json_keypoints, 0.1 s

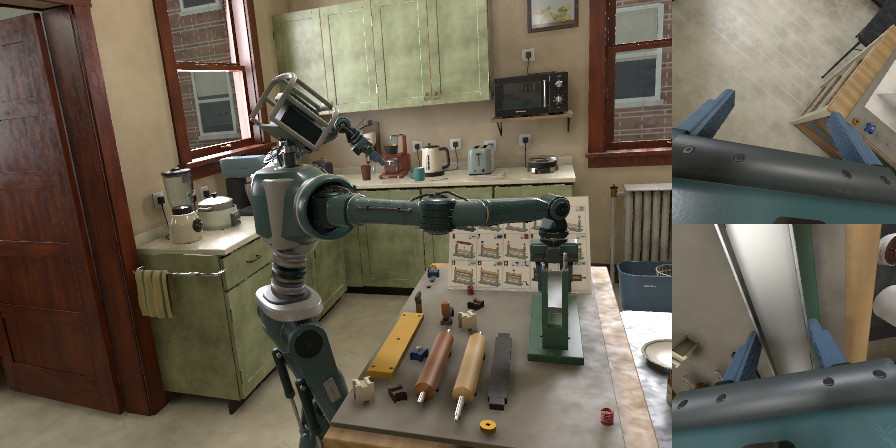R 510 -558 127, 1 -1 -100, 71 -70 1, 56. L 531 388 383, 62 -16 -76, -26 -97 0, 110. Base. Camera -481 -1544 655, 37 90 -23, 91 -40 -10
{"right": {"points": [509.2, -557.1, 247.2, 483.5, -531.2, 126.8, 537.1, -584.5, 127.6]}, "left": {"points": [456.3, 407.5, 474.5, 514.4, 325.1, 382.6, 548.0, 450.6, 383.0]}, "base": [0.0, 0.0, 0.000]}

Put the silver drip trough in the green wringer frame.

{"right": {"points": [508.1, -556.9, 210.2, 485.5, -531.8, 89.7, 535.2, -582.1, 90.7]}, "left": {"points": [456.3, 407.7, 474.2, 514.4, 325.2, 382.3, 548.0, 450.8, 382.8]}, "base": [0.0, 0.2, 0.000]}
